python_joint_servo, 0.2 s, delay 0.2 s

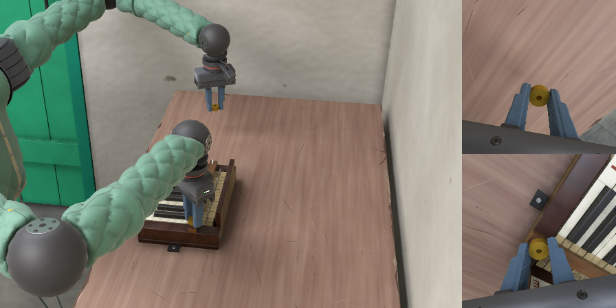R joints 101 38 -101 119 -85 82 -144, 646 -65 76, 1 0 -100, -69 72 0, 24. L joints 113 78 -112 121 -87 88 -22, 614 462 87, 0 0 -100, -90 -43 0, 24. Torso joints 544. Base. Camera 892 -1284 1024, -11 84 -53, 99 13 1
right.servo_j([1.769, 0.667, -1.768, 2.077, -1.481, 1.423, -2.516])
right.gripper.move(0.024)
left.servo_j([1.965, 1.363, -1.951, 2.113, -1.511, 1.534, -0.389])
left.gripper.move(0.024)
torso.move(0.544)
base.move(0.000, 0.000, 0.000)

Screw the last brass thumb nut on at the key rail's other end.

right.servo_j([1.771, 0.667, -1.766, 2.077, -1.479, 1.425, -2.516])
right.gripper.move(0.016)
left.servo_j([1.964, 1.207, -1.924, 2.147, -1.453, 1.511, 0.115])
left.gripper.move(0.014)
torso.move(0.542)
